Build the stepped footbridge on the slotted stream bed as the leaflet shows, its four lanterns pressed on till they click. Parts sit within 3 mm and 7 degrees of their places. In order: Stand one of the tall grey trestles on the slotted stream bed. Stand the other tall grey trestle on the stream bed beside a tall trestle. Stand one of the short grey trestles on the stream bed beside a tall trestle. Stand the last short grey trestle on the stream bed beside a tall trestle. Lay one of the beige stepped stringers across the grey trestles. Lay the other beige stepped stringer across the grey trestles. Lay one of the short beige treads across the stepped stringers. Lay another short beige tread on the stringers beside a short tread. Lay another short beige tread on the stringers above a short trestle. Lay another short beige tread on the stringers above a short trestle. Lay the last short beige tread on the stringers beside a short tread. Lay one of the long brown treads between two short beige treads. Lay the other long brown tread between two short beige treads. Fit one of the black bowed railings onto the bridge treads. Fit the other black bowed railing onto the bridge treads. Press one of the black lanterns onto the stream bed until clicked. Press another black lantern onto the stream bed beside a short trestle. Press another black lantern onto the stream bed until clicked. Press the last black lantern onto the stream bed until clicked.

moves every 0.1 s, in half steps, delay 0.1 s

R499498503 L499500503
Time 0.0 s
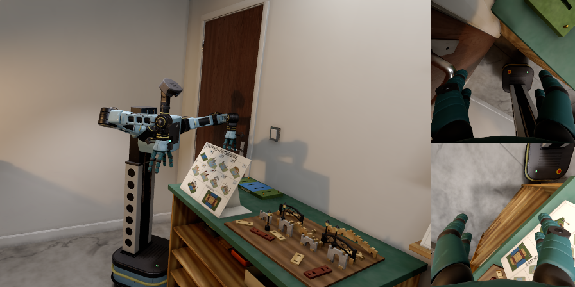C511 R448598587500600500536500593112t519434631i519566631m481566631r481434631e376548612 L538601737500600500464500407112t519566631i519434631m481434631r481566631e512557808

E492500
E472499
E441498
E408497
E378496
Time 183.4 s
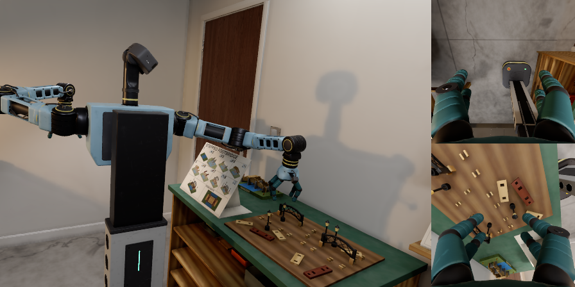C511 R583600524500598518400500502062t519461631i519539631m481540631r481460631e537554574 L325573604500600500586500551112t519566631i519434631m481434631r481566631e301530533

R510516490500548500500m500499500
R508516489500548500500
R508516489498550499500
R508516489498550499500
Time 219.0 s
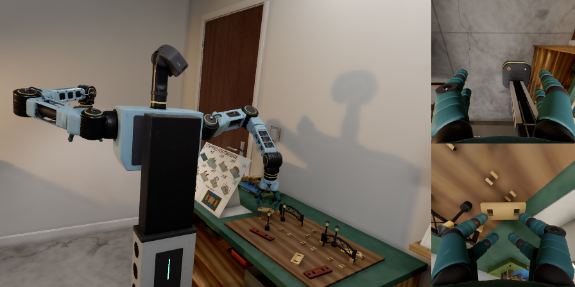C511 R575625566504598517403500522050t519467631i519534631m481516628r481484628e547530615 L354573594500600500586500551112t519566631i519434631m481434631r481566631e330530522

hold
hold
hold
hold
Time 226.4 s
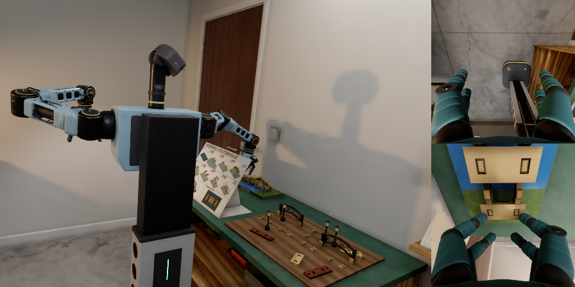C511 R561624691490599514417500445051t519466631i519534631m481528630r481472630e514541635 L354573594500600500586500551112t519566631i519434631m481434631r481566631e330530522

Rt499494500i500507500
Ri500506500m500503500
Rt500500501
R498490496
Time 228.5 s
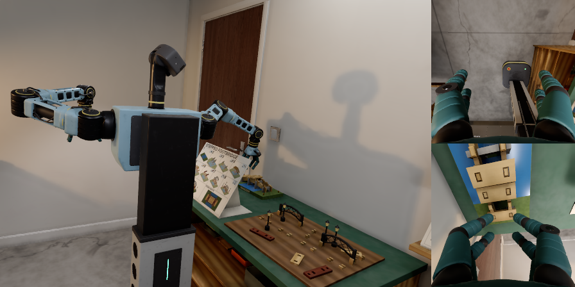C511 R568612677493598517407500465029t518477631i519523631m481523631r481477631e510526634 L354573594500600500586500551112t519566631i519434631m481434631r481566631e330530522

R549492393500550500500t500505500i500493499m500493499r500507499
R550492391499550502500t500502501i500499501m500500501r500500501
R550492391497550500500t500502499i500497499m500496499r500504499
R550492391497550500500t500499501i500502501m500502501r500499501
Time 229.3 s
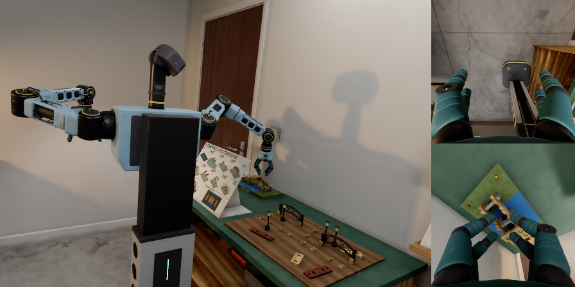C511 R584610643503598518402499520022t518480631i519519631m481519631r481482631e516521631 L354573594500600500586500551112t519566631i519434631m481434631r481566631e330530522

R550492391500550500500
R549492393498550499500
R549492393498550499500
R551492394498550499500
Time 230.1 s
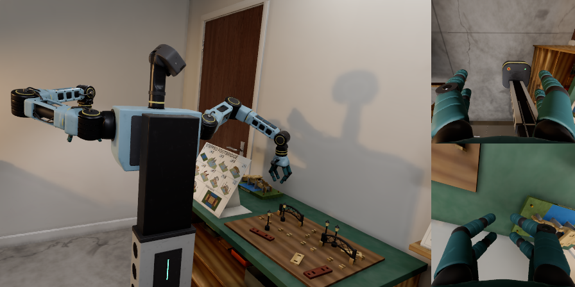C511 R601607609511598514428499569022t518480631i519519631m481519631r481481631e530524626 L354573594500600500586500551112t519566631i519434631m481434631r481566631e330530522

R549494393498550499500
R551492394498550499500
R551492394500548500500
R552492392501550498500
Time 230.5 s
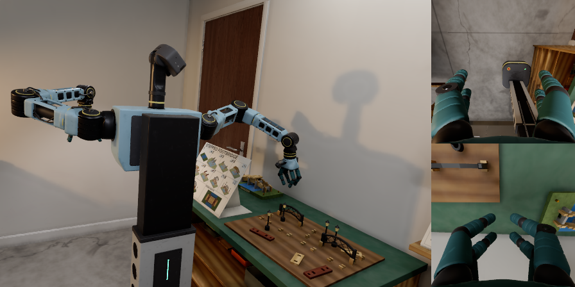C511 R609606592515598509450499586022t518480631i519519631m481519631r481481631e540528621 L354573594500600500586500551112t519566631i519434631m481434631r481566631e330530522

R549492393501550498500
R549492393500550497500
R549492393498550499500
R550492391498550499500
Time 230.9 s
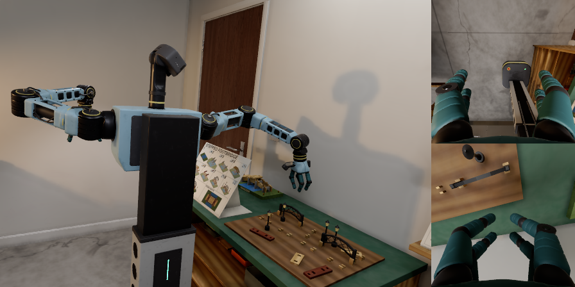C511 R618605575517598505475499597022t518480631i519519631m481519631r481481631e549533614 L354573594500600500586500551112t519566631i519434631m481434631r481566631e330530522

R551494394498550499500
R551494394500550497500
R549494393500548497500
R547494396500548497500
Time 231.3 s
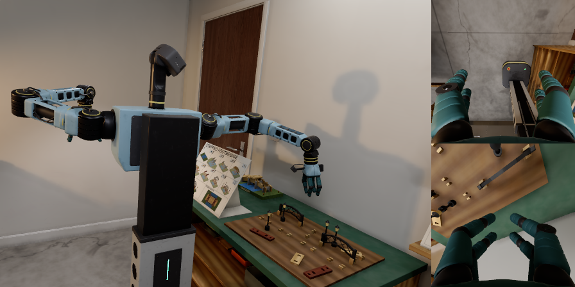C511 R626604558518598499503500600022t518480631i519519631m481519631r481481631e557540603 L354573594500600500586500551112t519566631i519434631m481434631r481566631e330530522

R546498400500544497500
R539512417501538498500
R530524433501530498500
R518528457501520498500
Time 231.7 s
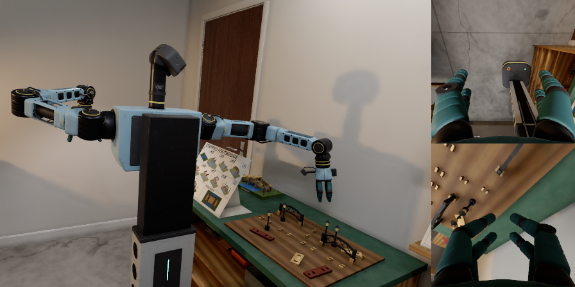C511 R633605543517598495527500596022t518480631i519519631m481519631r481481631e563547590 L354573594500600500586500551112t519566631i519434631m481434631r481566631e330530522

R510526475
R504518491
hold
R498504499498500499500
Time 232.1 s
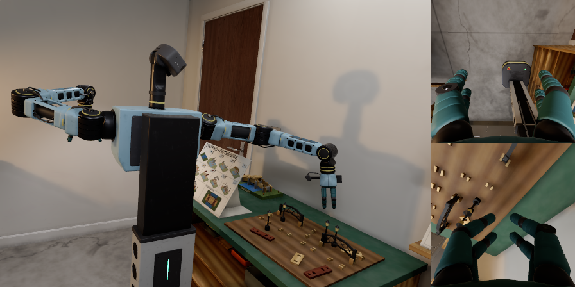C511 R635609539517598494534500594022t518480631i519519631m481519631r481481631e564549586 L354573594500600500586500551112t519566631i519434631m481434631r481566631e330530522

R498500499
hold
hold
hold
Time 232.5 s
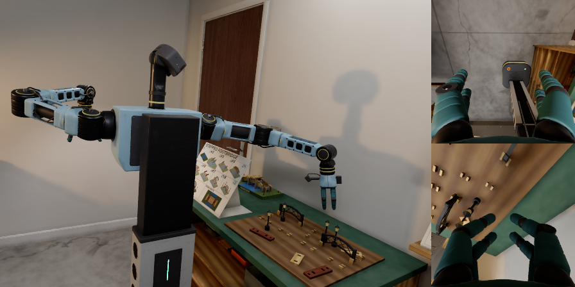C511 R635610539518598493534500594022t518480631i519519631m481519631r481481631e564549587 L354573594500600500586500551112t519566631i519434631m481434631r481566631e330530522

hold
R498500499
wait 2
B497501500
B486503500
B472505501
B458508501
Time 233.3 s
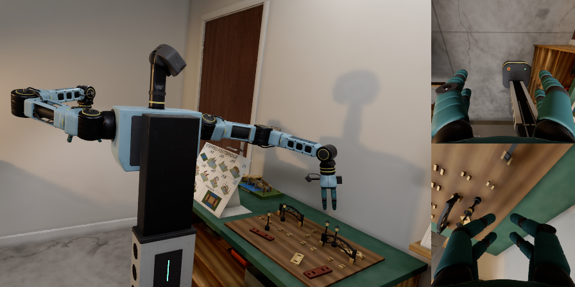C511 R636609536518598493533501594022t518480631i519519631m481519631r481481631e566549582 L355574591500600499586500551112t519566631i519434631m481434631r481566631e332530517

B447510501
B441512501
B441512501
B445511501
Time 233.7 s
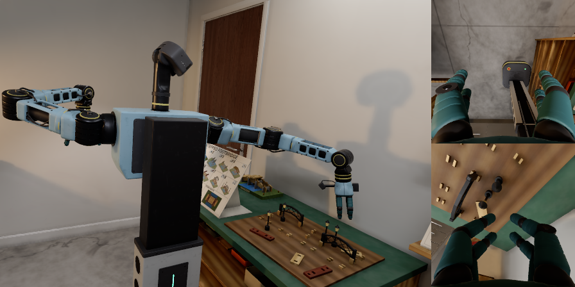C511 R645610511518598494533500594022t518480631i519519631m481519631r481481631e573549560 L364573565500600500586500551112t519566631i519434631m481434631r481566631e339530495

B453509501
B465507501
B480504500
hold
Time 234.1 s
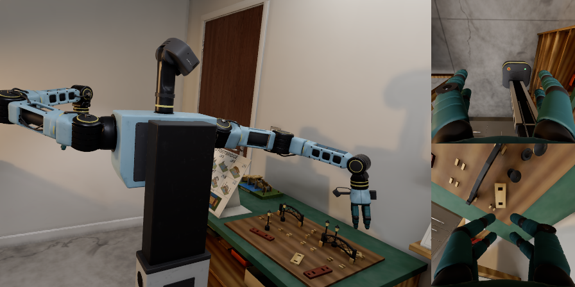C511 R650610497518598494533500594022t518480631i519519631m481519631r481481631e578549546 L369573550500600500586500551112t519566631i519434631m481434631r481566631e345530480

hold
hold
hold
hold
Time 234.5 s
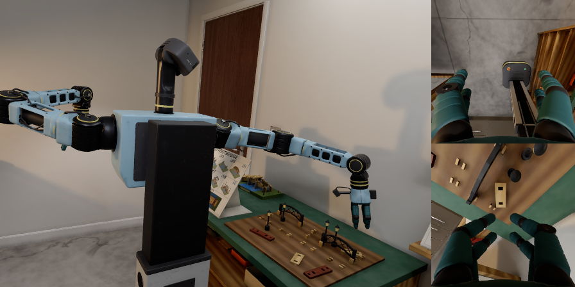C511 R650610499518598493533500594022t518480631i519519631m481519631r481481631e578549546 L368574553500600500586500551112t519566631i519434631m481434631r481566631e345530480

hold
hold
hold
hold
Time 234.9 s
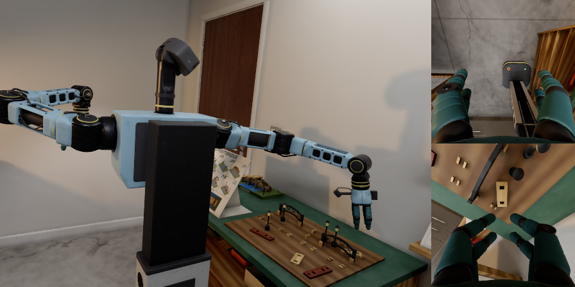C511 R650610498518598494533500594022t518480631i519519631m481519631r481481631e578549546 L369573551500600500586500551112t519566631i519434631m481434631r481566631e345530480

R498524496
R500554493
R500588490500502500500
R500606490
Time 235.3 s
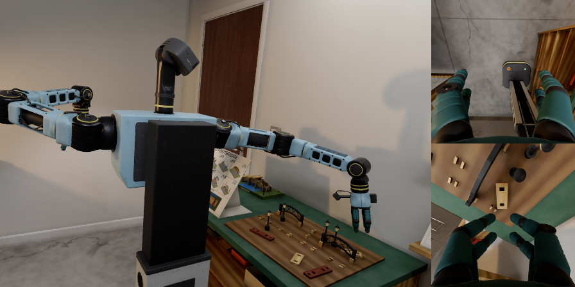C511 R650617497518598494533500594022t518480631i519519631m481519631r481481631e579551544 L369573552500600500586500551112t519566631i519434631m481434631r481566631e345530480

R499604492
R498590496
R498562499
R498540499
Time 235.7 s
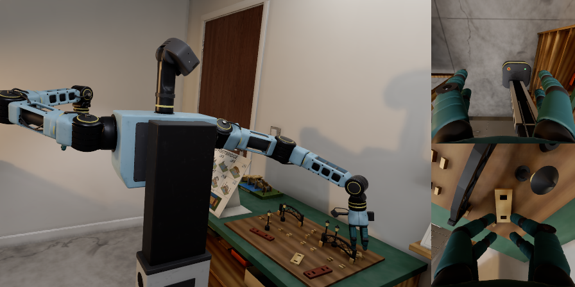C511 R650632497517598493534500594022t518480631i519519631m481519631r481481631e579556540 L369573552500600500586500551112t519566631i519434631m481434631r481566631e345530480

R498522499
hold
hold
hold
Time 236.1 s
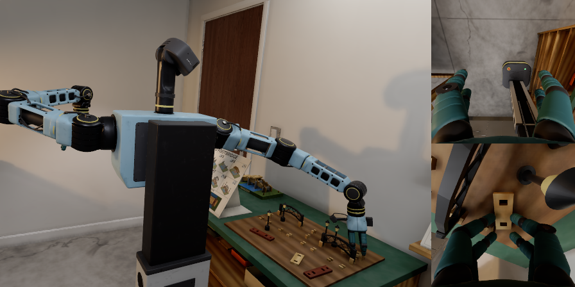C511 R650635497518598493534500594022t518480631i519519631m481519631r481481631e579557539 L369573552500600500586500551112t519566631i519434631m481434631r481566631e345530480

R500500497
hold
Rt500506500i500495500m500495500r500505500
hold
Rt500506500i500495500m500495500r500505500
Rt500506500i500495500m500495500r500506500
R500502500t500506500i500495500m500495500r500506500
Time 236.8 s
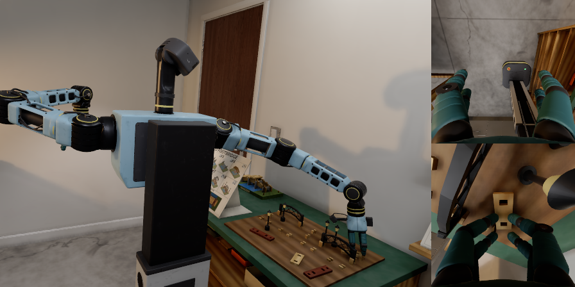C511 R650635496518598493534501594012t518486632i519515631m481514631r481483632e579557539 L368573552500600500586500551112t519566631i519434631m481434631r481566631e345530480

Rt500501499i500500499m500495500r500506500
Ri500499499m500495500r500506500
Rm500495500r500506500
Rm500495500r500506500
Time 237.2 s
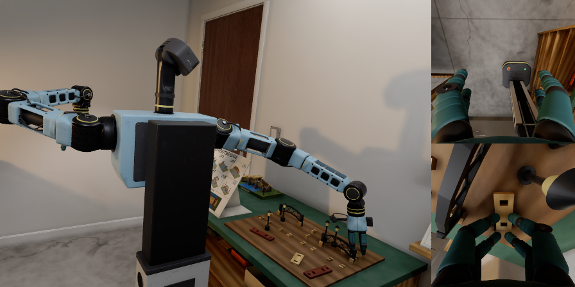C511 R650635497518598493534500594012t518487631i519515631m481509631r481491631e579557539 L369573552500600500586500551112t519566631i519434631m481434631r481566631e345530480

Rt500504499i500495498m500497498r500504498
Rt500508497i500489496m500492495r500509495
Rt500511495i500483493m500486492r500514491
R500488500t500512495r500514492
R500470503
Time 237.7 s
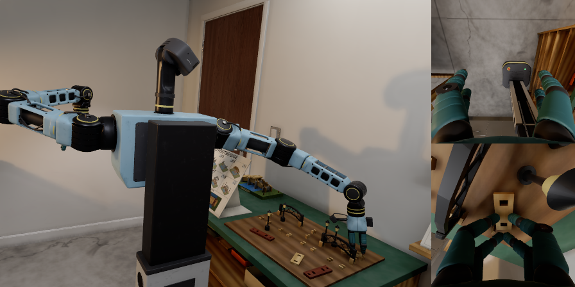C511 R650635497518598493534500594012t518487631i519515631m481506630r481495630e579557539 L369573552500600500586500551112t519566631i519434631m481434631r481566631e345530480

R504452522500496500500
R511444557500492500500
R518450592500488500500
R523462619500484500500
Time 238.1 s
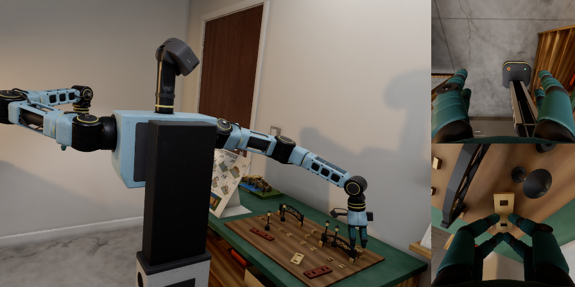C511 R651628502518598494531500595012t518488631i519516631m481506630r481495630e578553545 L369573552500600500586500551112t519566631i519434631m481434631r481566631e345530480

R521474636500480500500
R518482643502478501500
R511484646502478501500
R504484646502478501500
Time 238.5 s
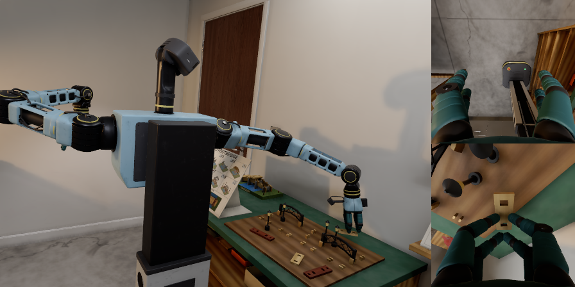C511 R655624523518598495521501598012t518488631i519516631m481506630r481495630e576548553 L369573552500600500586500551112t519566631i519434631m481434631r481566631e345530480

R495482644501476498500
R485484644501476498500
R474484643501476498500
R465484642500476500500
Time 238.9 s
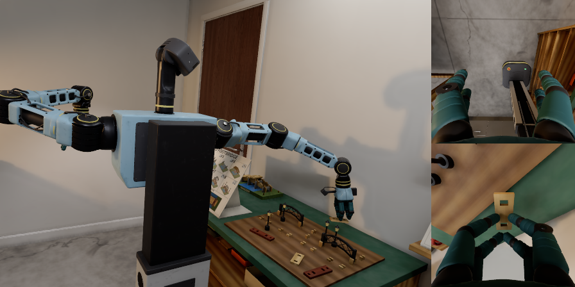C511 R654622547519598498508500600012t518488631i519516631m481506630r481495630e572541562 L369573552500600500586500551112t519566631i519434631m481434631r481566631e345530480

R456482638502474501500
R448482635502474501500
R439482631502476501500
R431484628500476500500
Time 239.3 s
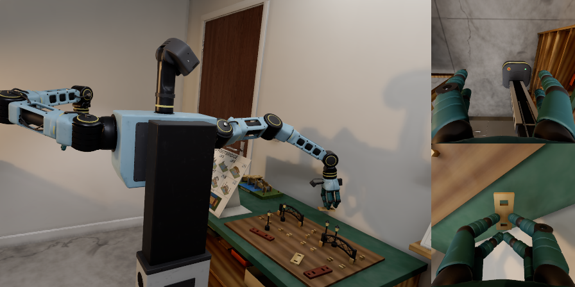C511 R647619570520598501494500600012t518488631i519516631m481506630r481495630e565533570 L369573552500600500586500551112t519566631i519434631m481434631r481566631e345530480

R423484625500476500500
R418484621500476500500
R415484619500476503500
R414484618500476503500
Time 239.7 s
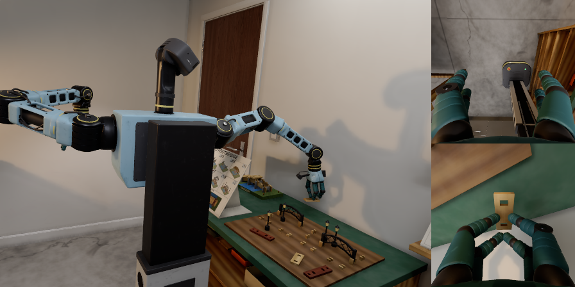C511 R635617591520598503481501598012t518488631i519516631m481506630r481495630e556527578 L368573552500600500586500551112t519566631i519434631m481434631r481566631e345530480

R414484618500476503500
R414484618502476501500
R415482619502476501500e449490530
R415482619502476501500e451496527
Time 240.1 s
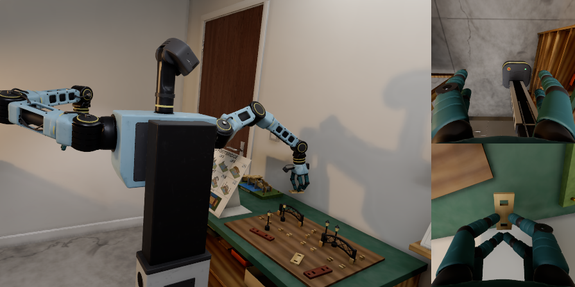C511 R621615611519598506468500595012t518488631i519516631m481506630r481495630e547524584 L369573552500600500586500551112t519566631i519434631m481434631r481566631e345530480

R415482619500476500500e454504526
R416484617500476500500
R418486616500476500500
R419492610502478501500
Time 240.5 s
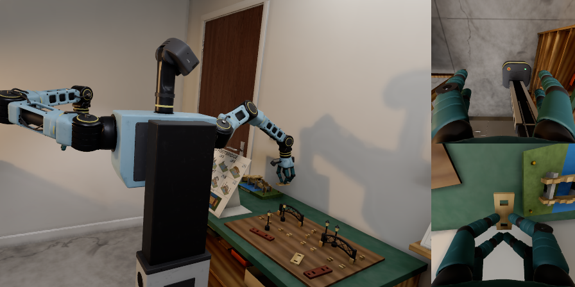C511 R606612633518598508454501589012t518488631i519516631m481506630r481495630e539526588 L368573552500600500586500551112t519566631i519434631m481434631r481566631e345530480

R430504595502480501500
R446522572502484501500
R465534546
R482536522
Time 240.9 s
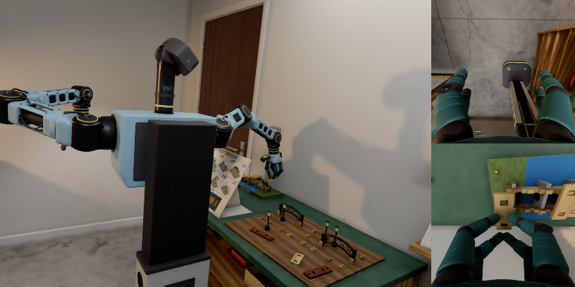C511 R597613646517598510446501584012t518488631i519516631m481506630r481495630e536532591 L368573552500600500586500551112t519566631i519434631m481434631r481566631e345530480

R493530507
R498522499
R498516499
R500508497
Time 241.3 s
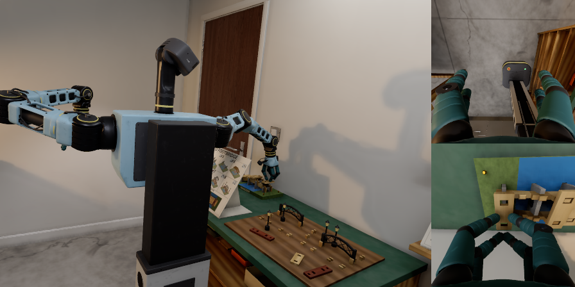C511 R595619648516598510445501584012t518488631i519516631m481506630r481495630e537536591 L369573552500600500586500551112t519566631i519434631m481434631r481566631e345530480

hold
hold
hold
hold
R498498496
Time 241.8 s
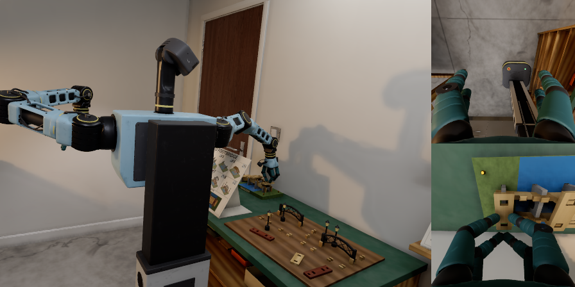C511 R595620648516598510445500584012t518488631i519516631m481506630r481495630e537537591 L369573552500600500586500551112t519566631i519434631m481434631r481566631e345530480

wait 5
R500500497
R498504496502498501500
R496508495
R496510495
R498512496502500501500
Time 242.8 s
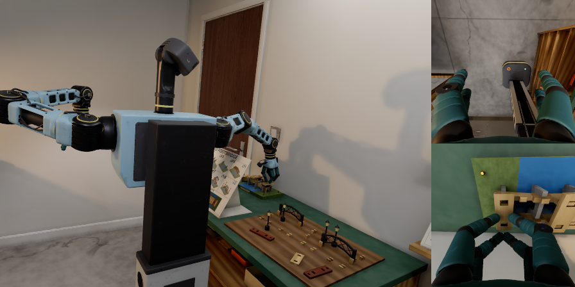C511 R595621648516598511445500583012t518488631i519516631m481506630r481495630e537537591 L369573552500600500586500551112t519566631i519434631m481434631r481566631e345530480

R498512496
R500512497
R498512496
hold
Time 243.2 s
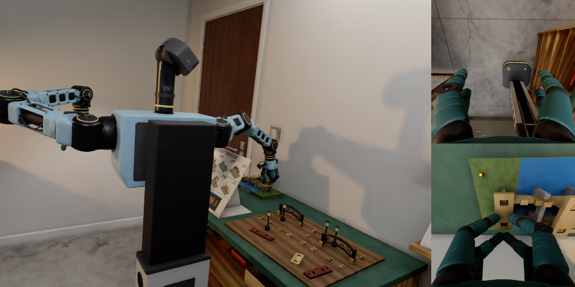C511 R595624648515598511445499583012t518488631i519516631m481506630r481495630e538539591 L369573552500600500586500551112t519566631i519434631m481434631r481566631e345530480

R500504497
hold
hold
hold
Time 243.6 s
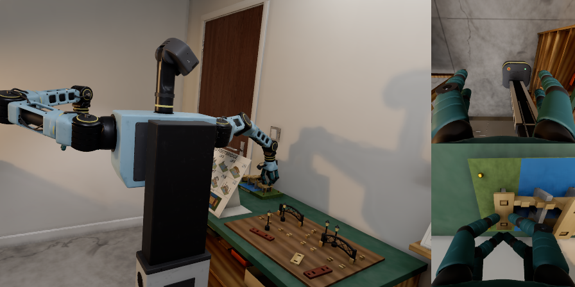C511 R595624648515598512445499583012t518488631i519516631m481506630r481495630e538539591 L368573552500600500586500551112t519566631i519434631m481434631r481566631e345530480

Rt500511496r500512494
Rt500507497i500487495m500493496r500506496
Rt500499499i500496498m500504500r500495500
Rt500494500i500503500m500512501r500488501
R500500497t500493501i500504500m500513502r500488502
Rt500493501i500505500m500510501r500491501
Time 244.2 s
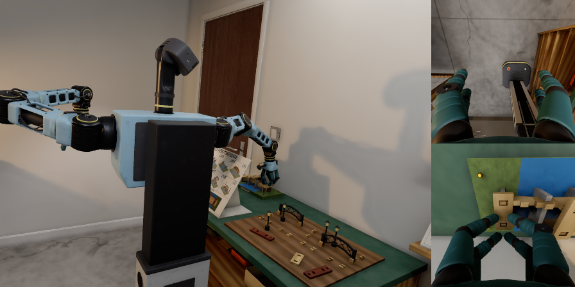C511 R595624648515598511445499583016t518483631i519516631m481514631r481486631e538539591 L368573552500600500586500551112t519566631i519434631m481434631r481566631e345530480

Rt500497500i500505500
Ri500505501
R500496497t500501500r500499500
R500482497
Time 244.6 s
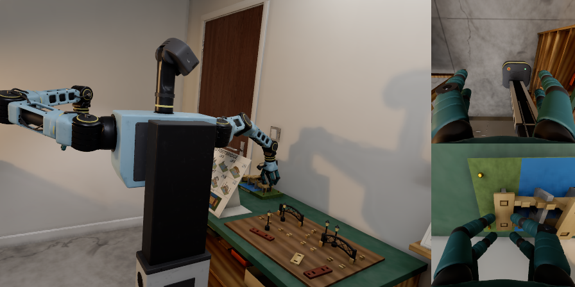C511 R595624648515598511445499583024t518480631i519521631m481519631r481481631e538539591 L369573552500600500586500551112t519566631i519434631m481434631r481566631e345530480

R500466497i500499500
R498454496
R498454496i500498500
R498462496
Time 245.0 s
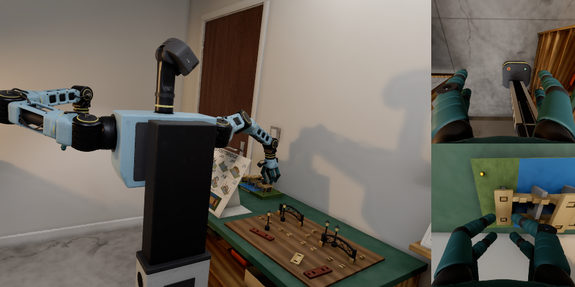C511 R595619648515598512445499583023t518481631i519520631m481519631r481481631e537535591 L368573552500600500586500551112t519566631i519434631m481434631r481566631e345530480

R500472497
hold
hold
hold
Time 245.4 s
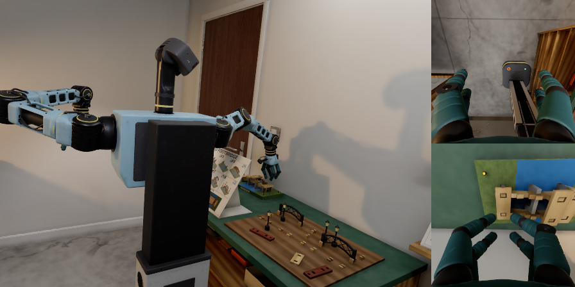C511 R595616648515598511445499583022t518481631i519519631m481519631r481481631e536533591 L369573552500600500586500551112t519566631i519434631m481434631r481566631e345530480

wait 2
R499486477500504500500t500494500i500506500m500506500r500494500
R498476454500508500500t500482500i500518500m500518500r500482500
R498474417500514500500t500481500i500519500m500519500r500481500
R496480384500520500500
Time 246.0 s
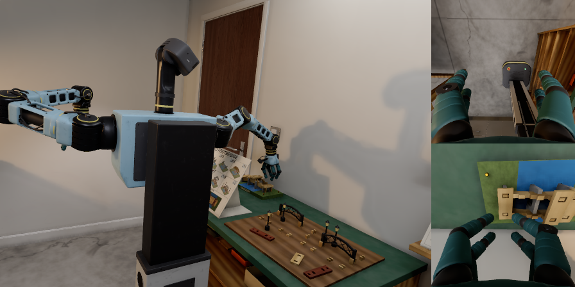C511 R595614645516598511447499585042t518470632i519529632m481528631r481472631e534527591 L369573552500600500586500551112t519566631i519434631m481434631r481566631e345530480

R497488360500526500500
R499494350500528500500
R499496347497530500500
R499496347497530500500e497436466
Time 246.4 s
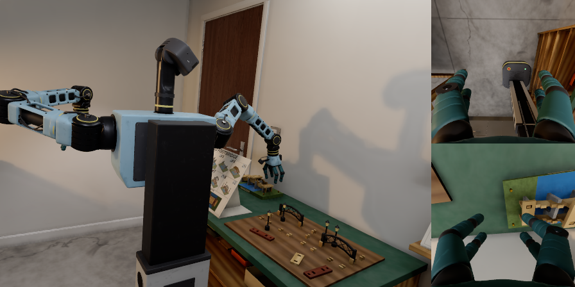C511 R595612620517598510460498592061t518461631i519539631m481539631r481462631e530513587 L368573552500600500586500551112t519566631i519434631m481434631r481566631e345530480

R496496347497530500500
R496496347497530500500
R497496346497530500500
R499496347497530500500
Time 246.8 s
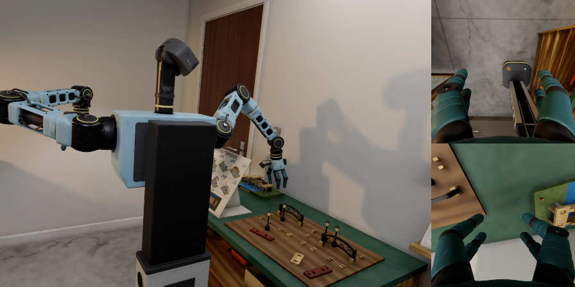C511 R594611599518598507474498597061t518461631i519539631m481539631r481462631e532503580 L368573552500600500586500551112t519566631i519434631m481434631r481566631e345530480

R499498347499530502500
R499498347499528502500
R497498346499528502500
R497498346497530500500e533476457
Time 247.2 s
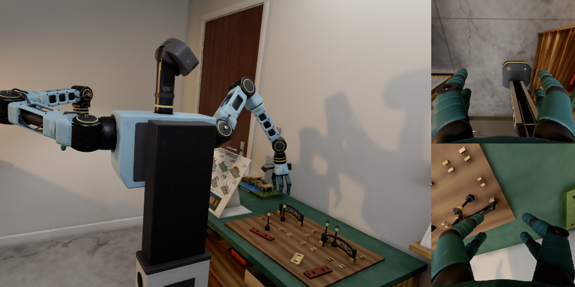C511 R594611575519598504490498599061t518461631i519539631m481539631r481462631e538496571 L368573552500600500586500551112t519566631i519434631m481434631r481566631e345530480

R496498347496530502500e527492475
R498498348496530502500e522510496
R498498348497530500500e522526513
R500498348498530499500e530542524
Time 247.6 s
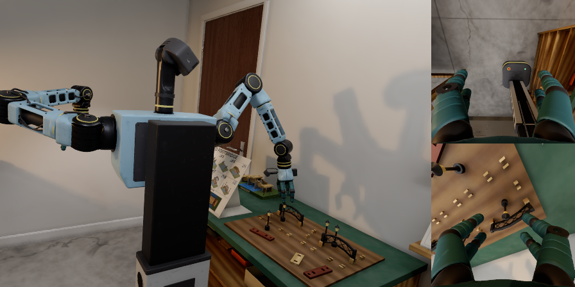C511 R594611551517598500506499600061t518461631i519539631m481539631r481462631e542496568 L368573552500600500586500551112t519566631i519434631m481434631r481566631e345530480

R500498348498530499500e540556526
R500496348498528499500e553564518
R500496348498528499500
R500496348498528499500
